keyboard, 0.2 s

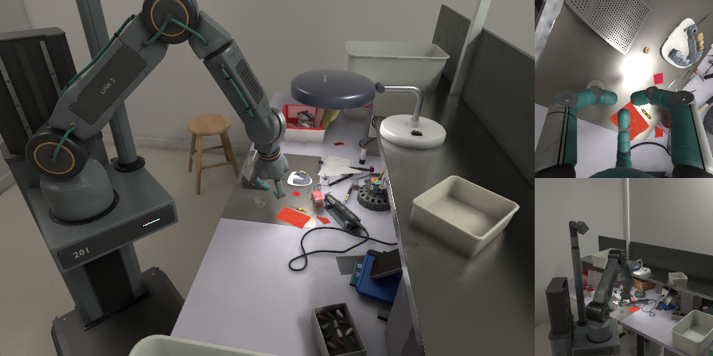R 21 609 842, 10 95 28, 99 -6 -13, 21, tips 0 -19 133, 16 10 133, -16 9 132. Camera 664, 0 56 83, 100 0 0

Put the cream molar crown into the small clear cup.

> d10 f8 w19 k6 e4 j1 x1
